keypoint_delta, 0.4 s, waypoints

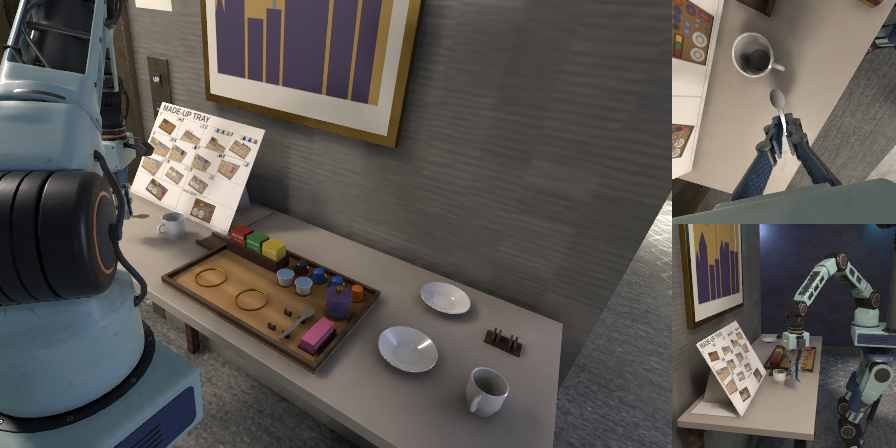R -476 443 820, 0 100 1, 11 1 -99, 7. Base. Camera 521, 5 46 89, 99 -10 0

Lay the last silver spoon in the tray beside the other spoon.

R623495425494500493504500505
